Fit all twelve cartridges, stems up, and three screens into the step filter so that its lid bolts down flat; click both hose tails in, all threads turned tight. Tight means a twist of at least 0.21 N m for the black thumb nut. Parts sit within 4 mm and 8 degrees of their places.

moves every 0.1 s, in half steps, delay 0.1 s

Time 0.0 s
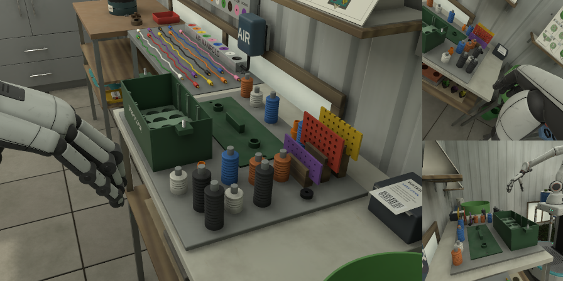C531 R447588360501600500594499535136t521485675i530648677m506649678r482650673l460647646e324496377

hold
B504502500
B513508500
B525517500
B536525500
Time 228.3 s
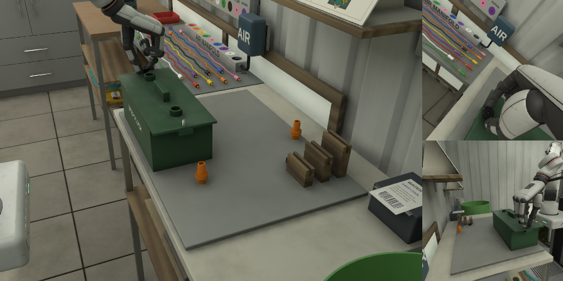C531 R452612541500600500588500547008t514546677i528588679m509563599r486559588l469558579e385513432

Rt509511497i497490497
Rt503498500i498502500
Rt501495500i499505500
Rt499495500i501505500
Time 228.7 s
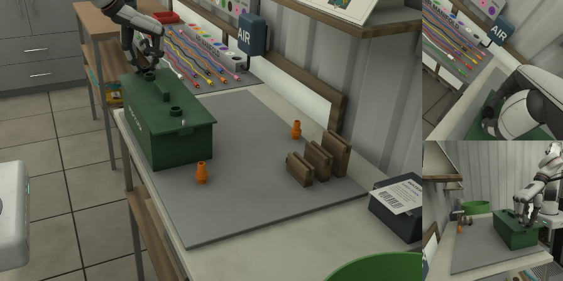C531 R452612541500600500588500547012t520543677i522590679m509563599r486559588l469558579e384513432

Rt493498500i507502500
Rt486504500i514497500
Rt482508500i516492500
Rt488510499i512491499
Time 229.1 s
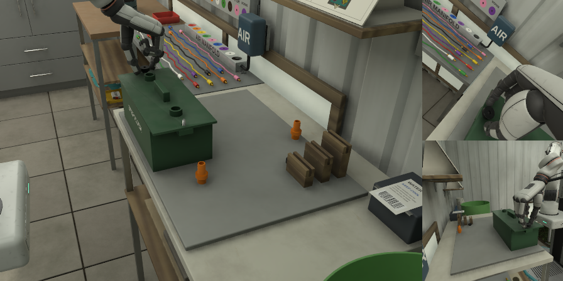C531 R452612541500600500588500547014t510542677i533591679m509563599r486559588l469558579e384513432

Rt497510499i504491499
Rt505511499i496490498
Rt509511499i494489497
Rt509506500i494491498
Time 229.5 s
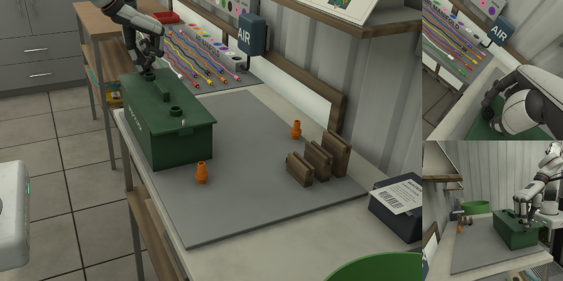C531 R452612541500600500588500547000t504553676i540583678m509563599r486559588l469558579e385513432

Rt509505500i495492498
Rt510504499i494493497
Rt511504498i493493496
Rt512505498i492493496
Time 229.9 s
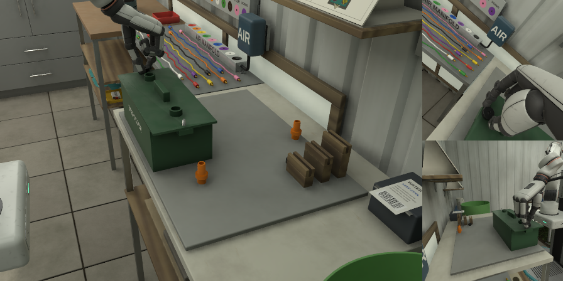C531 R452612541500600500588500547002t507551677i536585679m509563599r486559588l469558579e384513432

Rt513506498i493492497
Rt513507498i493491497
Rt512509497i494490497
Rt510510497i496489497
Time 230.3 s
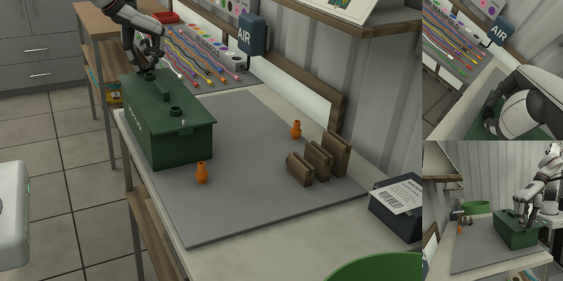C531 R452612541500600500588500547009t516546677i526589679m509563599r486559588l469558579e385513432

Rt503498500i497501500
Rt501495500i499504500
Rt500495500i500504500
Rt495497500i504503500
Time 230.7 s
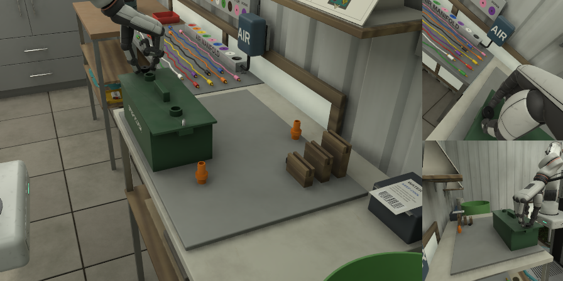C531 R452612541500600500588500547014t521542677i522592679m509563599r486559588l469558579e384513432

Rt488501500i511499500
Rt483506500i516494500
Rt485509499i515491499
Rt493510499i507491499
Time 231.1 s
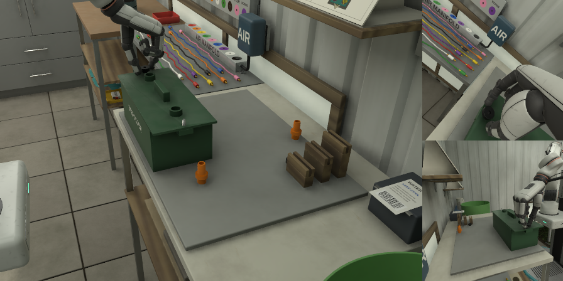C531 R452612541500600500588500547012t506543677i537589679m509563599r486559588l469558579e384513432

Rt502510499i499491498
Rt508511500i494489498
Rt510507500i494491498
Ri495492498
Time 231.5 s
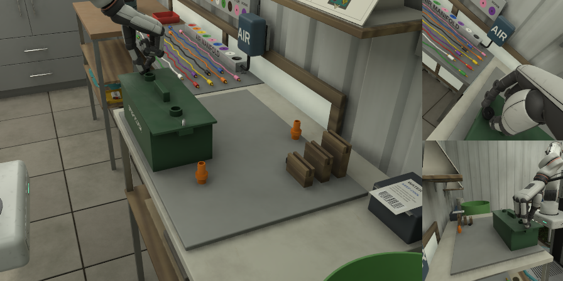C531 R452612541500600500588500547000t505554676i539582678m509563599r486559588l469558579e385513432

Rt509504499i495493497
Rt510504499i494493497
Rt511504498i493493496
Rt512505498i492493497
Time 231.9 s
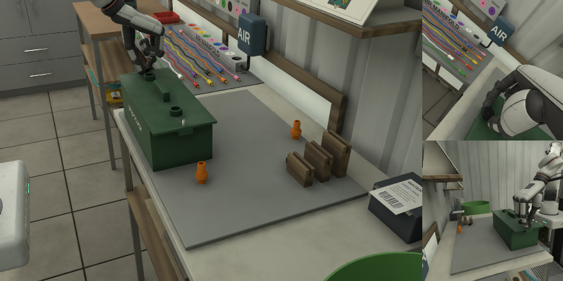C531 R452612541500600500588500547003t508550677i535585679m509563599r486559588l469558579e385513432

Rt512506498i492492497
Rt512508497i493491497
Rt510510497i494490497
Rt505499500i496501500
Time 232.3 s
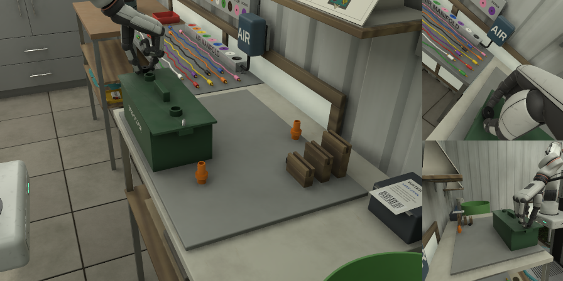C531 R452612541500600500588500547010t518545677i525588678m509563599r486559588l469558579e385513432

Rt503497500i498503500
Rt501495500i499505500
Rt498497499i502504499
Rt491500500i509501500
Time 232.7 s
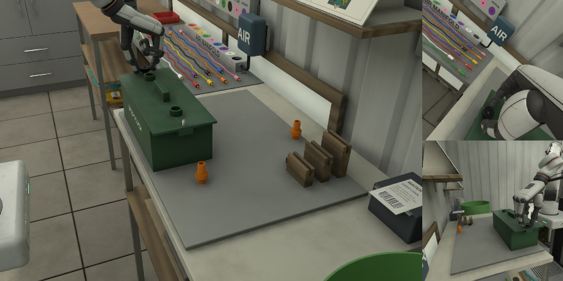C531 R452612541500600500588500547016t521540677i522592678m509563599r486559588l469558579e384513432

Rt484505500i515496500
Rt483509500i516492500
Rt489509500i510491500
Rt499510499i502491499
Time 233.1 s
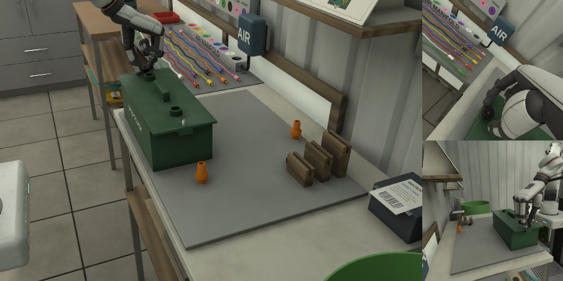C531 R452612541500600500588500547008t503546677i540587678m509563599r486559588l469558579e384513432

Rt506511499i495489498
Rt509511499i493489497
Rt509505500i495492498
Rt509504499i495492497
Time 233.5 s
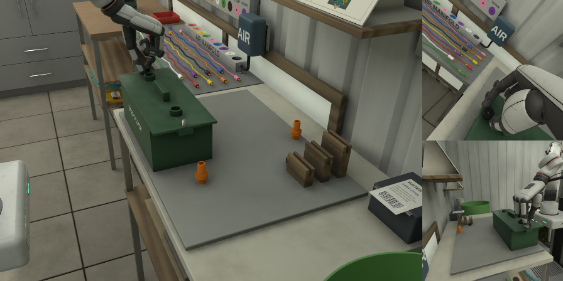C531 R452612541500600500588500547000t504553676i538583679m509563599r486559588l469558579e385513432

Rt510504499i494493497
Rt511504499i493493497
Rt513505498i493493496
Rt513506497i492492496
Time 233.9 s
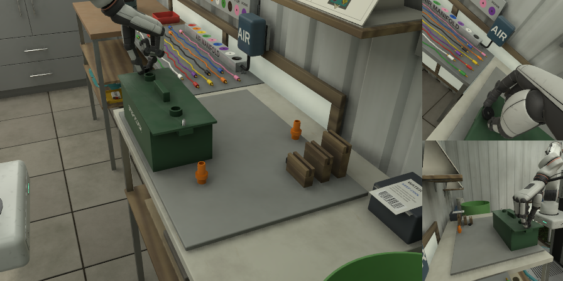C531 R452612541500600500588500547005t508549677i533586679m509563599r486559588l469558579e385513432

Rt513508497i493491496
Rt511509497i494490497
Rt509510497
Rt503498500i497501500
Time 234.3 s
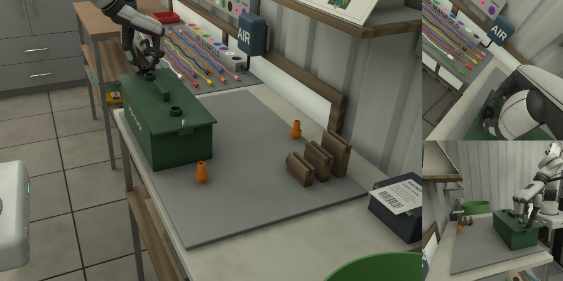C531 R452613541500600500588500547010t519545676i523589678m509563599r486559588l469558579e385513432

Rt501495500i499504500
Rt500495500i500504500
Rt495497500i506502500
Rt487502500i513498500
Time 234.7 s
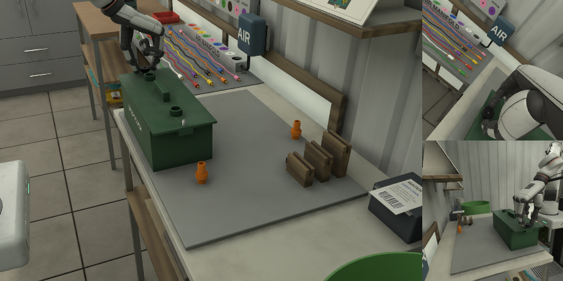C531 R452612541500600500588500547016t520540676i522593678m509563599r486559588l469558579e384513432

Rt482507500i516493500
Rt485509500i513492500
Rt495510500i505491499
Rt504511499i498490498
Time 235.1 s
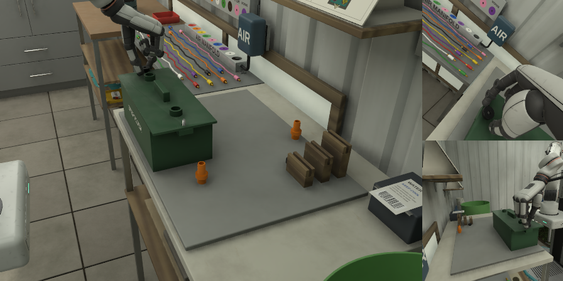C531 R452612541500600500588500547006t501547677i541586678m509563599r486559588l469558579e384513432

Rt509512499i494488497
Rt510506500i494491498
hold
Rt509504499i494493497
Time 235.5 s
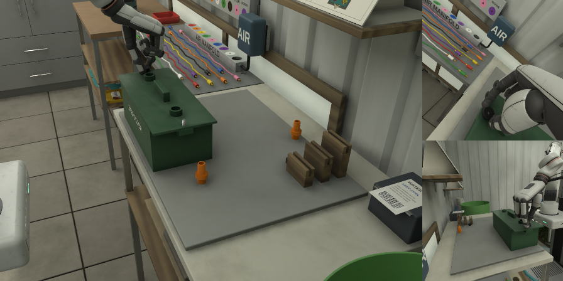C531 R452612541500600500588500547000t505553677i538583679m509563599r486559588l469558579e385513432

Rt510504498i494493496
Rt511504498i492493496
Rt512505498i492492497
Rt512507498i492491497
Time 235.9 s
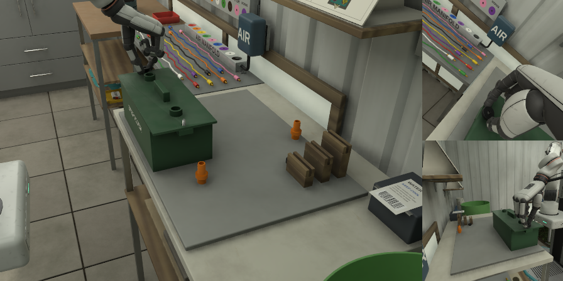C531 R452612541500600500588500547005t511548677i532587678m509563599r486559588l469558579e385513432

Rt511508497i494491497
Rt510510497i496490497
Rt504499500i496501500
Rt502496500i498504500
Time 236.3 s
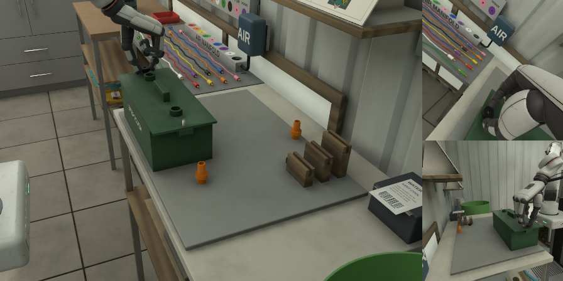C531 R452612541500600500588500547010t520544677i523589678m509563599r486559588l469558579e385513432

Rt501495500i499505500
Rt497497500i503503500
Rt489500500i510500500
Rt484506500i516495500
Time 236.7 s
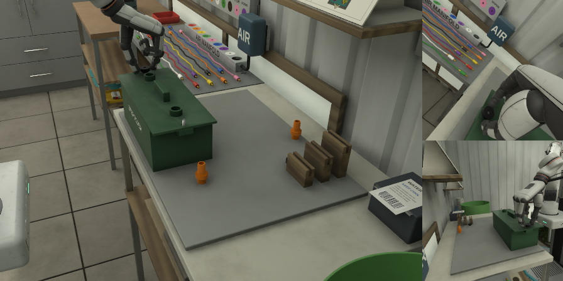C531 R452612541500600500588500547017t519540677i524593678m509563599r486559588l469558579e384513432

Rt484509499i516492499
Rt491510499i508491499
Rt500510499i500491499
Rt508511499i495489498
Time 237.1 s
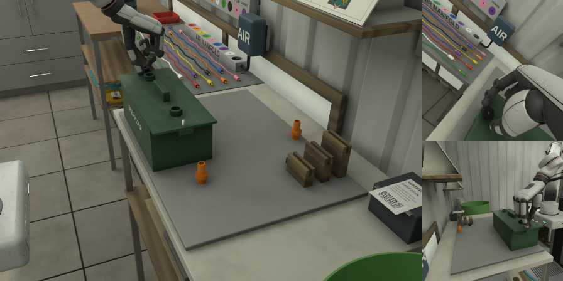C531 R452612541500600500588500547003t501549676i541584678m509563599r486559588l469558579e384513432

Rt509510499i494489497
Rt509505500i495492498
Rt509504500i495493498
Rt510504499i494493497
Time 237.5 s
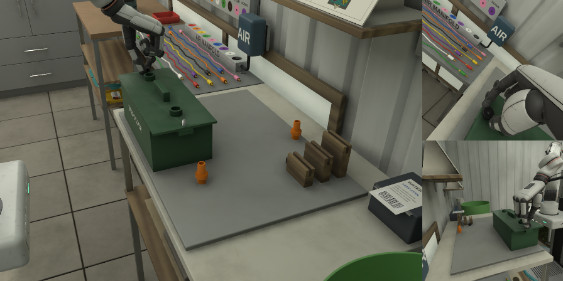C531 R452612541500600500588500547000t505553676i538583679m509563599r486559588l469558579e385513432

Rt512504499i493493497
Rt513505498i492493496
Rt513506497i492492496
Rt513508497i493491496
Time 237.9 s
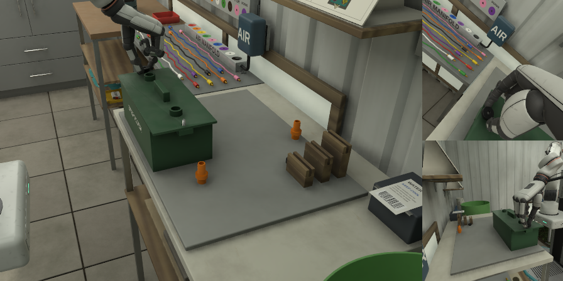C531 R452612541500600500588500547007t511547677i530588679m509563599r486559588l469558579e385513432

Rt511509497i494490497
Rt509510497
Rt503497500i498502500
Rt502494500i500505500
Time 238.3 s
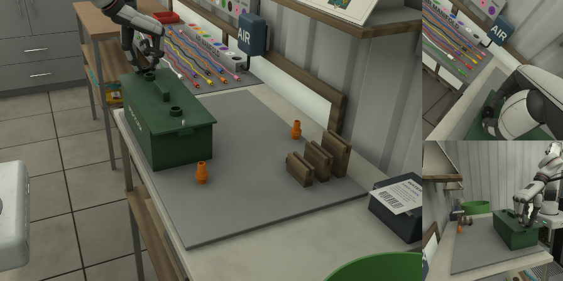C531 R452612540500600500588500547010t520545676i522589678m509563599r486559588l469558579e385513432

Rt499495500i501505500
Rt492498500i507502500
Rt485504500i514497500
Rt483508500i517492500
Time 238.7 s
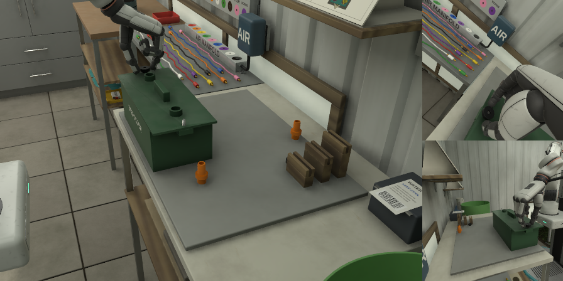C531 R451612541500600500588500547017t515540676i527593678m509563599r486559588l469558579e384513432

Rt488510500i512491500
Rt497509500i503491499
Rt505511499i496490498
Rt509511499i493488497
